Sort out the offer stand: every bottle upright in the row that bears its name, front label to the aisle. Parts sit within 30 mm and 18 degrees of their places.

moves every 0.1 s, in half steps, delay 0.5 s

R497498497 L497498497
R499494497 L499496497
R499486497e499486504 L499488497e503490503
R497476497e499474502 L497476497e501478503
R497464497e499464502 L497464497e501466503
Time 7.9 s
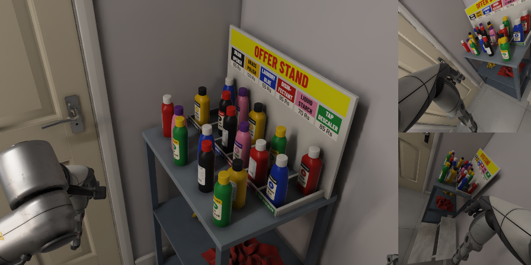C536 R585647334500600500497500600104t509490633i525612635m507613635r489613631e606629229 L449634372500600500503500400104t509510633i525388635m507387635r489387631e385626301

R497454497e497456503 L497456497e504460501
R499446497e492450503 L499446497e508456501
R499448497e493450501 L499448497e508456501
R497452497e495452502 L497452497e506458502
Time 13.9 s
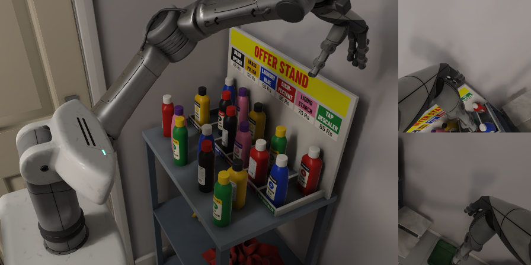C536 R600597294500600500589500546104t509490633i525612635m507613635r489613631e514580229 L576584433500600500411500454104t509510633i525388635m507387635r489387631e484576460

hold
Lr500507501
Lr499535497
Li501500500r499565471
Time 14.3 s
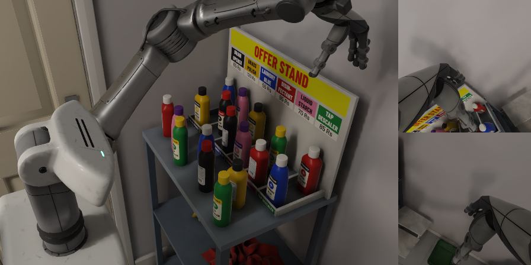C536 R600597293500600500589500546104t509490633i525612635m507613635r489613631e514580229 L576584432500600500411500454104t509510633i525388635m507387635r489387631e484576459

L496498500r500557448
Lr500530447
Lr500506469
Lr501501489
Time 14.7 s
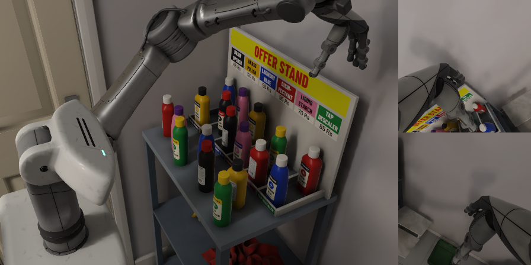C536 R600597293500600500589500546104t509490633i525612635m507613635r489613631e514580229 L576584432500600500411500454104t509510633i525388635m507387635r488399632e484576459

Lr501500496
L497504503502504501500t501495501i500504501m500503500
L499516508504512501500t501492501i500507501m500507500
L500538517507524503500t502489500i500510500m500510500
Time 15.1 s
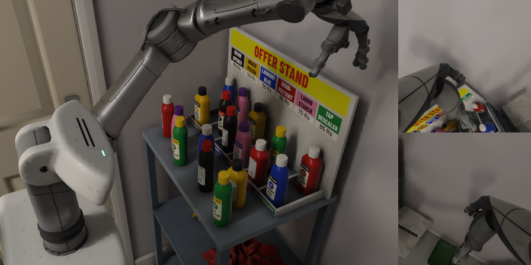C536 R600597293500600500589500546104t509490633i525612635m507613635r489613631e514580229 L576584432500600500411500454104t509510633i526388635m507387635r488456575e484576459

L502562529511538504500t502490500i500510500m500510500
L501580535516550504500t502491500i500510500m500510500
L502590538518558503500t502491500i500510500m500511500
L502594538521560502500t502490500i500510500m500511500e480562555
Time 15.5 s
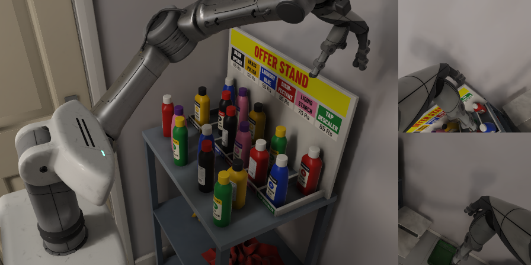C536 R600597293500600500589500546104t509490633i525612635m507613635r489613631e514580229 L576585433499600502409500458098t509505634i526392636m506391635r489456571e484577461

L502594538520560499500t502489500i500510500m500511500e477562551
L500596539519560497500t501496500i500505500m500506500e473568552
L499596540517558494500t500494500e473568547
L499596540518558492500t500501500i500501500m500501500
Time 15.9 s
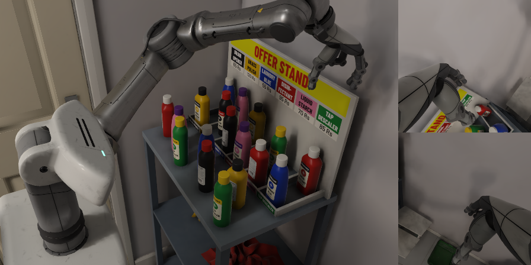C536 R600597293500600500589500546104t509490633i525612635m507613635r489613631e514580229 L577601440499599514400500491072t511493634i526405636m506404635r489456571e482588471

L499596540517560490500t500498500i500504500m500504500
L498598542516560487500t500497500i500503500m500502500
L498598542516558487500t501484498i499508499m500507499r500500498
L499594540514556486500t500499500i500501500m500501500r500501500
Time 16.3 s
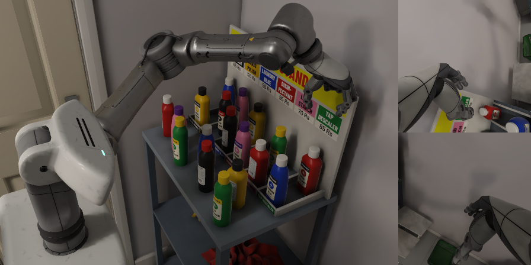C536 R600597293500600500589500546104t509490633i525612635m507613635r489613631e514580229 L579622448510596527406500534054t513484634i526414636m506414635r489456571e476601482

L500586539512552487500t500502500
L500570532507542488500r500500501
L498548521504530491500
L497526512502518494500e497518503
